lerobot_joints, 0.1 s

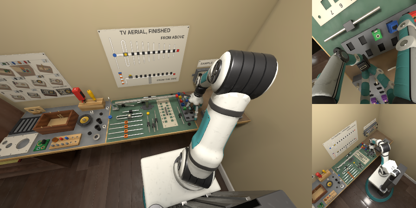R joints 30 16 119 0 45 55, 451 -225 100, 0 0 -100, 8 -100 0, 18, tips 0 -18 145, 100 -32 140, 5 16 145, -6 16 144, -98 -32 141. Torso joints 665. Base. Camera 17 169 757, 63 -15 -77, -23 -97 0
{"j1.pos": 30.0, "j2.pos": 16.3, "j3.pos": 118.7, "j4.pos": 0.1, "j5.pos": 44.7, "j6.pos": 55.3, "grip.pos": 12, "thumb_x.pos": 0.0, "thumb_y.pos": -18.3, "thumb_z.pos": 145.4, "index_x.pos": 99.5, "index_y.pos": -32.4, "index_z.pos": 140.0, "middle_x.pos": 5.5, "middle_y.pos": 15.6, "middle_z.pos": 144.8, "ring_x.pos": -6.2, "ring_y.pos": 15.5, "ring_z.pos": 144.4, "little_x.pos": -97.8, "little_y.pos": -32.0, "little_z.pos": 141.0, "t1.pos": 665.4, "forward.pos": 0.0, "left.pos": 0.0, "turn_left.pos": 0.0}

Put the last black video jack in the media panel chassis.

{"j1.pos": 35.8, "j2.pos": 16.8, "j3.pos": 117.4, "j4.pos": -0.2, "j5.pos": 46.1, "j6.pos": 32.3, "grip.pos": 12, "thumb_x.pos": 0.0, "thumb_y.pos": 18.7, "thumb_z.pos": 113.4, "index_x.pos": 96.3, "index_y.pos": -31.4, "index_z.pos": 142.2, "middle_x.pos": -5.5, "middle_y.pos": -16.4, "middle_z.pos": 119.8, "ring_x.pos": 4.8, "ring_y.pos": -15.4, "ring_z.pos": 120.4, "little_x.pos": -94.0, "little_y.pos": -30.3, "little_z.pos": 143.2, "t1.pos": 665.4, "forward.pos": 0.0, "left.pos": 0.1, "turn_left.pos": 0.0}
